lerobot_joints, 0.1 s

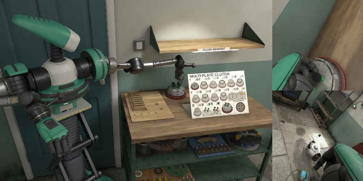R joints 112 71 -98 125 69 -63 48, 485 -202 278, 13 2 -99, 97 21 13, 5, tips 15 32 125, 16 61 126, 7 43 74, -10 40 66, -21 39 59. L joints 9 73 31 35 29 -81 57, 182 864 113, 8 -19 -98, 45 -87 21, 28, tips 15 -19 124, 15 -80 126, 6 -44 74, -10 -40 66, -22 -39 60. Torso joints 314. Base. Camera 1076 -389 801, -67 59 -44, 66 75 0
{"right_j1.pos": 112.3, "right_j2.pos": 71.1, "right_j3.pos": -97.6, "right_j4.pos": 124.5, "right_j5.pos": 69.0, "right_j6.pos": -62.7, "right_j7.pos": 47.7, "right_grip.pos": 5, "right_thumb_x.pos": 14.9, "right_thumb_y.pos": 32.4, "right_thumb_z.pos": 124.6, "right_index_x.pos": 15.6, "right_index_y.pos": 61.1, "right_index_z.pos": 125.7, "right_middle_x.pos": 6.5, "right_middle_y.pos": 43.1, "right_middle_z.pos": 73.6, "right_ring_x.pos": -10.1, "right_ring_y.pos": 40.1, "right_ring_z.pos": 66.1, "right_little_x.pos": -21.2, "right_little_y.pos": 39.1, "right_little_z.pos": 59.4, "left_j1.pos": 9.2, "left_j2.pos": 72.9, "left_j3.pos": 30.6, "left_j4.pos": 34.7, "left_j5.pos": 29.1, "left_j6.pos": -81.3, "left_j7.pos": 56.6, "left_grip.pos": 29, "left_thumb_x.pos": 15.1, "left_thumb_y.pos": -18.7, "left_thumb_z.pos": 124.2, "left_index_x.pos": 14.5, "left_index_y.pos": -80.4, "left_index_z.pos": 125.9, "left_middle_x.pos": 6.3, "left_middle_y.pos": -43.5, "left_middle_z.pos": 74.1, "left_ring_x.pos": -9.8, "left_ring_y.pos": -40.3, "left_ring_z.pos": 66.2, "left_little_x.pos": -21.7, "left_little_y.pos": -39.0, "left_little_z.pos": 59.7, "t1.pos": 314.5, "forward.pos": 0.0, "left.pos": 0.0, "turn_left.pos": 0.0}

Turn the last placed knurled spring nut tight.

{"right_j1.pos": 112.3, "right_j2.pos": 71.1, "right_j3.pos": -97.6, "right_j4.pos": 124.5, "right_j5.pos": 69.1, "right_j6.pos": -62.6, "right_j7.pos": 47.6, "right_grip.pos": 5, "right_thumb_x.pos": 14.8, "right_thumb_y.pos": 32.5, "right_thumb_z.pos": 124.6, "right_index_x.pos": 16.3, "right_index_y.pos": 61.3, "right_index_z.pos": 125.8, "right_middle_x.pos": 6.5, "right_middle_y.pos": 43.1, "right_middle_z.pos": 73.7, "right_ring_x.pos": -10.1, "right_ring_y.pos": 40.1, "right_ring_z.pos": 65.9, "right_little_x.pos": -21.0, "right_little_y.pos": 39.1, "right_little_z.pos": 59.4, "left_j1.pos": 6.8, "left_j2.pos": 73.1, "left_j3.pos": 29.5, "left_j4.pos": 37.0, "left_j5.pos": 32.0, "left_j6.pos": -81.9, "left_j7.pos": 58.8, "left_grip.pos": 26, "left_thumb_x.pos": 15.2, "left_thumb_y.pos": -18.6, "left_thumb_z.pos": 124.2, "left_index_x.pos": 16.2, "left_index_y.pos": -74.7, "left_index_z.pos": 125.8, "left_middle_x.pos": 6.3, "left_middle_y.pos": -43.9, "left_middle_z.pos": 73.5, "left_ring_x.pos": -9.8, "left_ring_y.pos": -39.9, "left_ring_z.pos": 65.9, "left_little_x.pos": -21.6, "left_little_y.pos": -39.0, "left_little_z.pos": 59.7, "t1.pos": 314.5, "forward.pos": -0.1, "left.pos": -0.2, "turn_left.pos": 0.0}
